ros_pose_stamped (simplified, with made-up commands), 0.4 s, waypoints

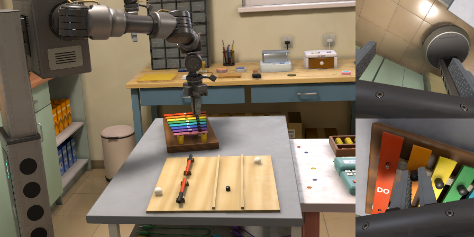R 590 -78 866, 0 -1 -100, 11 -99 1, 12. L 498 308 1156, 0 0 -100, -34 -94 0, 110. Base. Camera -386 -1871 1413, 43 86 -27, 89 -46 -7
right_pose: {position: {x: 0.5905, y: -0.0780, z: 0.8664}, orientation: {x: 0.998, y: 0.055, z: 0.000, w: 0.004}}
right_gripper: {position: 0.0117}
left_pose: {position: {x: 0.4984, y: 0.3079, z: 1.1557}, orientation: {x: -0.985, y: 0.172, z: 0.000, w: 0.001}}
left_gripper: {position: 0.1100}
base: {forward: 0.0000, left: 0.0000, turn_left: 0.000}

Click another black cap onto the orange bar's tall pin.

right_pose: {position: {x: 0.5907, y: -0.0770, z: 0.8692}, orientation: {x: 0.998, y: 0.055, z: 0.000, w: 0.004}}
right_gripper: {position: 0.0227}
left_pose: {position: {x: 0.4976, y: 0.3081, z: 1.1556}, orientation: {x: -0.985, y: 0.172, z: 0.000, w: 0.001}}
